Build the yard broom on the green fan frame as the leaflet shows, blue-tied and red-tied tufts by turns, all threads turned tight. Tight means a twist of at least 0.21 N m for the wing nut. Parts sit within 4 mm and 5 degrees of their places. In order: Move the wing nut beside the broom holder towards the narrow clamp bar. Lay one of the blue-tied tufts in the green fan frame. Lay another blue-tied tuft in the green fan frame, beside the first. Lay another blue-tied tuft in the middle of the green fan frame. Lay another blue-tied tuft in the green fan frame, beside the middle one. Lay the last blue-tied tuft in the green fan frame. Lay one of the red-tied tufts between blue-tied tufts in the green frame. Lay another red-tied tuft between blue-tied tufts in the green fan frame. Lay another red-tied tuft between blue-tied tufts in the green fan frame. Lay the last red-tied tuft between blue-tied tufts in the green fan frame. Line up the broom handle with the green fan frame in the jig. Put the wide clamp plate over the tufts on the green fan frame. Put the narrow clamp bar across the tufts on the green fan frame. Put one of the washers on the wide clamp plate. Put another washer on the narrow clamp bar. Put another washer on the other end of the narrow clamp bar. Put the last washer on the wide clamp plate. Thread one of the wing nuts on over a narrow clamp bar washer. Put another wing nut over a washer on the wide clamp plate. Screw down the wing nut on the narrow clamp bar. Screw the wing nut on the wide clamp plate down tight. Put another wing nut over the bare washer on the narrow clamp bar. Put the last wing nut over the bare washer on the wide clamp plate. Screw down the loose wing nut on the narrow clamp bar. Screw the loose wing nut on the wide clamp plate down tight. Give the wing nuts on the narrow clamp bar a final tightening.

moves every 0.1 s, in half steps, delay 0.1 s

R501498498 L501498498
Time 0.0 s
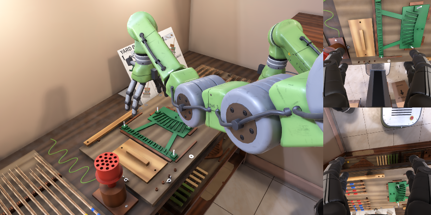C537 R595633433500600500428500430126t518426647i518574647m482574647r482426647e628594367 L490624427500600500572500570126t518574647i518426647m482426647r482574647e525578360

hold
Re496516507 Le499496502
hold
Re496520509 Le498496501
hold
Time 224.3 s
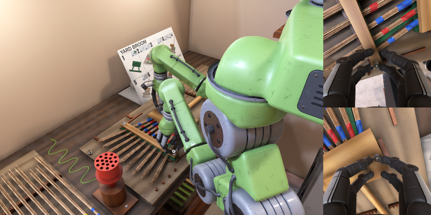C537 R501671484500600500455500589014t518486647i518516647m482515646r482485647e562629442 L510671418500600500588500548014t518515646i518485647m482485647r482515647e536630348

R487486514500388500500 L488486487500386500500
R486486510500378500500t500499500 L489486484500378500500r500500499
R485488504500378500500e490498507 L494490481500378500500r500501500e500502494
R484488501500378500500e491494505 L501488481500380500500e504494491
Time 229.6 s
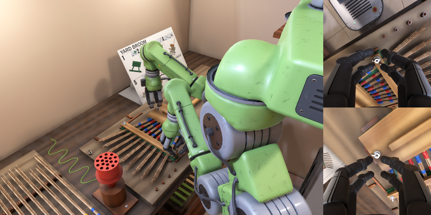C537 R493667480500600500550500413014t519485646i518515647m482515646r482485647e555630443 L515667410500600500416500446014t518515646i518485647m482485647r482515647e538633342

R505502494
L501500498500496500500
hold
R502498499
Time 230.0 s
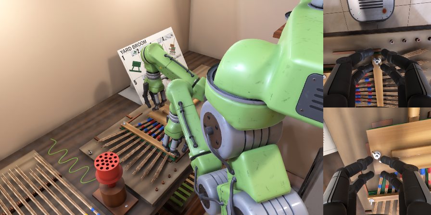C537 R493668479500600500567500426014t519485646i518515647m482515646r482485647e556631443 L515668411500600500429500429014t518515646i518485647m482485647r482515647e538633342

hold
hold
R498512507500550500500 L496512495500550500500
R493522512500598500500 L489524491500600500500
R494518516500620500500 L485520492500620500500
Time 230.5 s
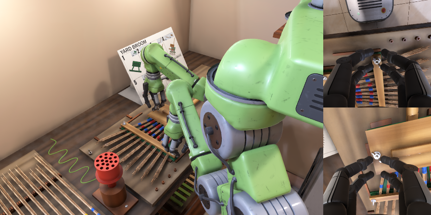C537 R493670480500600500547500412014t519485646i518515647m482515646r482485647e556630443 L514670410500600500414500449014t518515646i518485647m482485647r482515647e538633341

R499508517502622501500 L482508497500620500500
R505502517501622502500 L484502501500620500500e497492505
R509502516501622502500e505490503 L485500504500618500500r500499500e495502510
R511500516500622500500t500501500e503500503 L486500508501618502500e493502512
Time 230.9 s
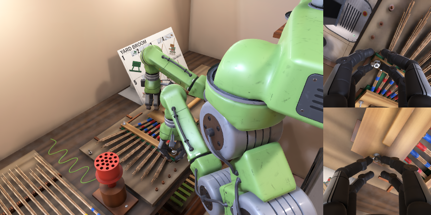C537 R492671484500600500461500408015t518484646i518515647m482515646r482485647e556627444 L510672410500600500406500534014t518515646i518485647m482485647r482516647e538631342

R514500513500620500500e499506504 L488500510501620502500e493500512
R517498510501622502500e501506504 L491498513500620500500r500498500e492500515
R518498505501622502500e506506500 L494498514500620500500m500501500r500498499e492498517
R519498501499622502500t500501500e504506501 L499500517502620501500e494498514
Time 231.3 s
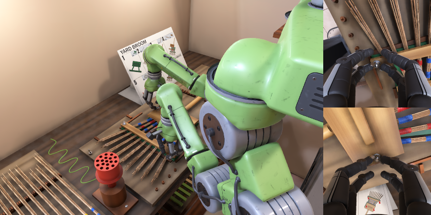C537 R495671487500600501407500462015t518484647i518515647m482515646r482485647e557628445 L508672412500600500456500590014t518515646i518485647m482484647r482516647e537631344

R520498496498622501500e506506500 L503500516502620501500e494500514
R519498492500622500500t500502500e504506499 L506498515500618500500m500501499e496500514
R518500489500622500500t501502500e505506496 L508498514500618500500e495498512
R514500485501622502500e505506496 L512498513502620501500e498498509
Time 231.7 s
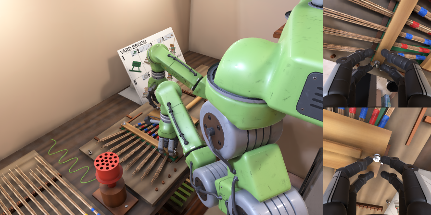C537 R499671486500600500419500558015t518484647i518515647m482515646r482485647e561630444 L508672416500600500550500586014t518515646i518485647m482485647r482516647e536631348

R513498486501606502500e507508494 L514498511502616501500r500497499e501494504
R503494495500524500500 L512498505500590500500e499498504
R494490508500434500500e495504504 L509500502500560500500m500502499e499500502
R489488512500388500500e492496509 L504500501500532500500e501500502
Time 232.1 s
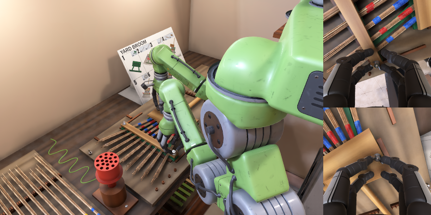C537 R500671485500600500449500586014t519485647i518515647m482515646r482485647e561632443 L511672418500600500595500531014t518515646i518485647m482484647r482516647e536630348

R486486510502378499500 Lm500503500
R485488506501378498500t499499500
R482486501499378498500 Lr500496499
R482486497500378500500
